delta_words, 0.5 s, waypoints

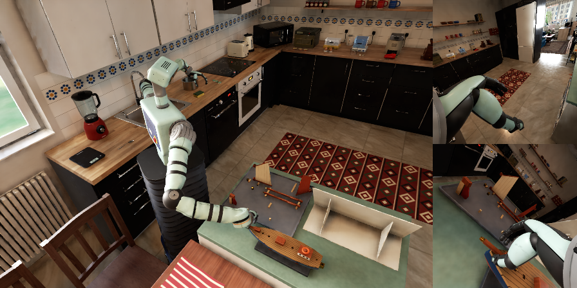R 91 1048 779, 3 100 5, 61 -5 79, 30, tips 13 18 104, 20 61 105, 5 61 105. L -160 727 1764, 28 82 -50, -88 0 -48, 62, tips 13 -2 105, 20 -77 106, 5 -77 106. Base. Camera 1164, -4 58 81, 100 7 0

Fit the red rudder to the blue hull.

R left 17 up 26 away 23 tipaway 4 cw 9 tipleft 2 close 1t500500500i500500500m500500500 L right 0 tipaway 0 open 1t500500500i500500500m500500500 B500500501
